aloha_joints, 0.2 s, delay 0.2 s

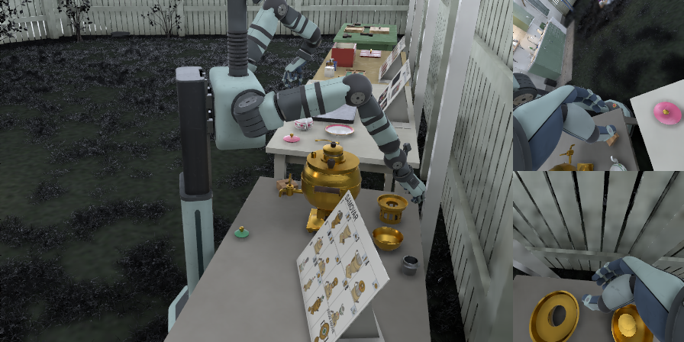R joints 114 15 10 86 -1 5 49, 625 -189 851, 20 65 -73, 66 -64 -39, 29, tips 13 18 104, 18 59 105, 4 60 105, -11 60 102. L joints 153 9 -24 99 37 -77 122, 350 429 1076, 13 0 -99, 99 5 13, 35, tips 13 -15 104, 20 -63 105, 6 -63 106, -8 -33 55. Torso joints 732. Base. Camera -129 -1478 1611, 15 89 -44, 99 -16 0
[2.673, 0.159, -0.421, 1.736, 0.641, -1.343, 2.135, 0.44, 0.013, -0.015, 0.104, 0.020, -0.063, 0.105, 0.006, -0.063, 0.106, -0.008, -0.033, 0.055, 1.981, 0.260, 0.173, 1.507, -0.010, 0.084, 0.860, 0.35, 0.013, 0.018, 0.104, 0.018, 0.059, 0.105, 0.004, 0.060, 0.105, -0.011, 0.060, 0.102, 0.732, 0.000, 0.000, 0.000]

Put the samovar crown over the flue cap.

[2.675, 0.159, -0.421, 1.739, 0.642, -1.342, 2.135, 0.44, 0.013, -0.015, 0.104, 0.020, -0.063, 0.105, 0.006, -0.063, 0.106, -0.008, -0.034, 0.054, 1.790, 0.192, 0.232, 1.250, 0.001, -0.075, 0.911, 0.31, 0.013, 0.020, 0.105, 0.018, 0.059, 0.105, 0.004, 0.058, 0.105, -0.011, 0.059, 0.102, 0.732, 0.000, 0.000, 0.000]
